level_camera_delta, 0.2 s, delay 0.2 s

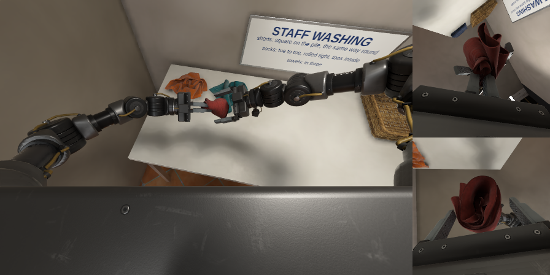R 46 518 400, -87 48 9, -1 17 -99, 110. L 10 508 392, 100 5 0, 4 -73 68, 9. Base. Head 0 63. Camera 818, 0 89 45, 100 0 0

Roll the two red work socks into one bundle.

R498504502516508480500 L500500500500500500496 B500500500 E499500
